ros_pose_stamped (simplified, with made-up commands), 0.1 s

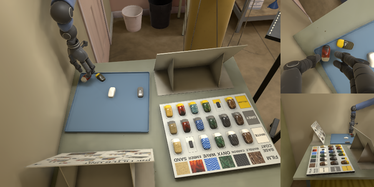R 526 -865 64, 0 0 -100, 54 84 0, 40, tips 0 -32 177, 15 31 178, -15 30 178. Base. Camera 1342 -519 886, -61 -4 -79, 2 100 -6
pose: {position: {x: 0.5256, y: -0.8654, z: 0.0640}, orientation: {x: -0.281, y: -0.960, z: -0.001, w: 0.000}}
gripper: {position: 0.0398}
thumb: {thumb_x: 0.0000, thumb_y: -0.0321, thumb_z: 0.1767}
index: {index_x: 0.0152, index_y: 0.0305, index_z: 0.1777}
middle: {middle_x: -0.0152, middle_y: 0.0300, middle_z: 0.1776}
base: {forward: 0.0000, left: 0.0000, turn_left: 0.000}

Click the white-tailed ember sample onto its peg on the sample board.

pose: {position: {x: 0.5250, y: -0.8667, z: 0.0568}, orientation: {x: -0.308, y: -0.951, z: 0.002, w: 0.000}}
gripper: {position: 0.0395}
thumb: {thumb_x: 0.0000, thumb_y: -0.0314, thumb_z: 0.1767}
index: {index_x: 0.0152, index_y: 0.0303, index_z: 0.1776}
middle: {middle_x: -0.0152, middle_y: 0.0304, middle_z: 0.1774}
